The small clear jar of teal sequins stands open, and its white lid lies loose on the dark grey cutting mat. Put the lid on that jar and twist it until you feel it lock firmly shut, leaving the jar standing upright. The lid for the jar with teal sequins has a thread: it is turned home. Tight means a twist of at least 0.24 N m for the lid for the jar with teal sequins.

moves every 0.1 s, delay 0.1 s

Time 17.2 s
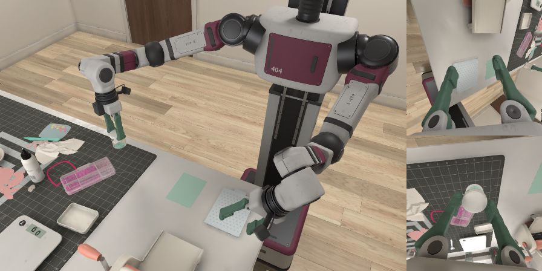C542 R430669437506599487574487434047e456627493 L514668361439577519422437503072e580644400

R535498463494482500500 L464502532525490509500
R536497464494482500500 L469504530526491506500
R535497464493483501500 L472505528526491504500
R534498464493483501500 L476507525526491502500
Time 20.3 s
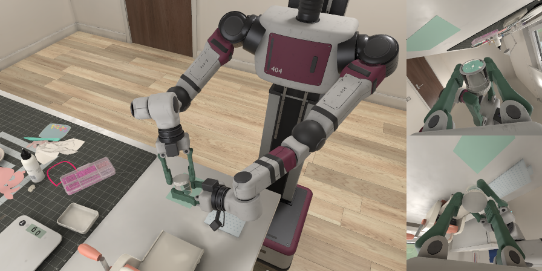C542 R483667390516593467599485508047e477647459 L481676390417531547446481418039e570638405

R500500501505527490500
R499501501507539486500
R499501501507542485500
R499501501507543485500
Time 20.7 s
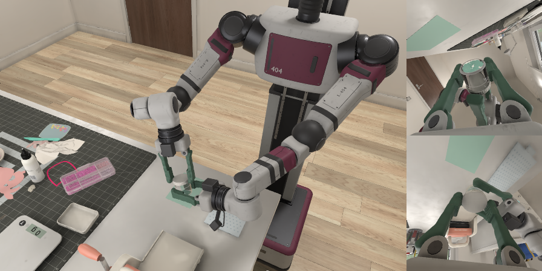C542 R483667390517593468589471464047e477647459 L481676390418531547446481418039e569638405

R500500501508543485500
R500500501508543485500
R501501501507543485500
R501501501507543485500
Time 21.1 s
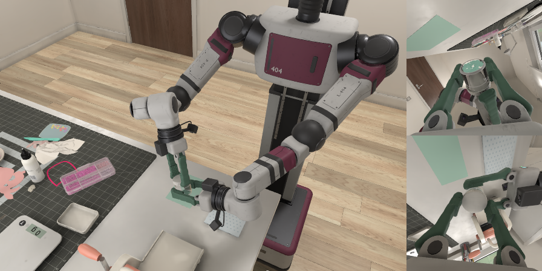C542 R483668390516593467531464412047e477647460 L481676390418531547446481418039e570638405

R500500501508543485500
R501500501508542485500
R501501501507543485500
R501501501507541486500
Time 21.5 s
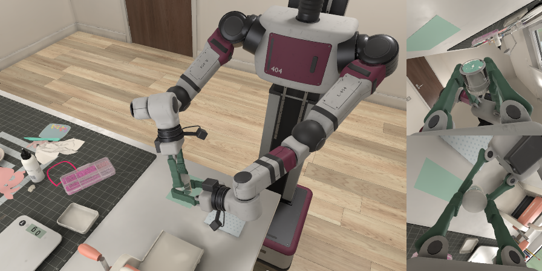C542 R483668391516593468471473408047e477647460 L481676390418531547446481418039e570638404

R501500501507536487500
R501500500505531489500
R500500500504525492500
R500501501503517495500
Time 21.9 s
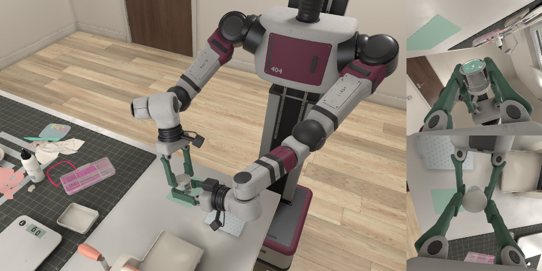C542 R484668391517593467424491435047e477647460 L481676390418531549445481419039e569637404

hold
hold
R498501500501502500500
hold
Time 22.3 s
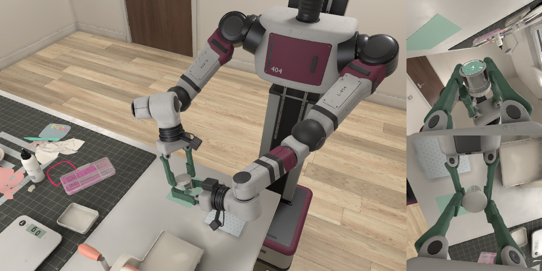C542 R484667391517593467421493440047e477647460 L481676391418531549444481419039e569637404

hold
L500500498500498501521
hold
hold
